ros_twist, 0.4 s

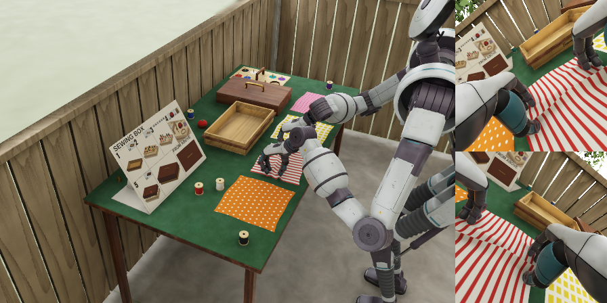R 586 31 21, 1 0 -100, 100 -2 1, 36, tips 21 27 154, 30 87 156, 6 80 155. L 587 226 21, 0 0 -100, -100 2 0, 35, tips 21 -26 154, 30 -80 155, 6 -82 155. Base. Camera 118 1625 1158, 36 -73 -58, -89 -45 1

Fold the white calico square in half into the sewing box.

right_twist: {linear: {x: 0.001, y: 0.001, z: 0.003}, angular: {x: 0.00, y: 0.00, z: 0.00}}
right_gripper: {position: 0.019}
right_thumb: {thumb_x: 0.000, thumb_y: 0.018, thumb_z: 0.001}
right_index: {index_x: 0.000, index_y: -0.002, index_z: -0.002}
right_middle: {middle_x: 0.000, middle_y: -0.019, middle_z: 0.000}
left_twist: {linear: {x: 0.000, y: 0.000, z: 0.001}, angular: {x: 0.00, y: 0.00, z: 0.00}}
left_gripper: {position: 0.024}
left_thumb: {thumb_x: 0.000, thumb_y: 0.004, thumb_z: 0.000}
left_index: {index_x: 0.000, index_y: 0.013, index_z: 0.000}
left_middle: {middle_x: 0.000, middle_y: 0.016, middle_z: 0.000}
cmd_vel: {linear: {x: 0.000, y: 0.000}, angular: {z: 0.000}}
